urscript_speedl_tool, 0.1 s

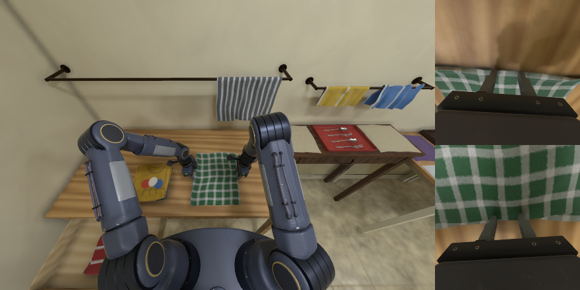R 116 762 433, -21 98 0, 1 0 100, 43. L -139 758 432, 17 98 0, 1 0 100, 43. Base. Head 0 49. Camera 1597, 0 75 66, 100 0 0

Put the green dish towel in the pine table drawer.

speedl(in_tool([0.000, -0.002, 0.010, 0.00, 0.00, 0.00]), a=5) # right
rq_move(154) # right
speedl(in_tool([0.000, -0.002, 0.011, 0.00, 0.00, 0.00]), a=5) # left
rq_move(156) # left
set_base([0.000, 0.000, 0.00])
set_head([0.00, 0.00])
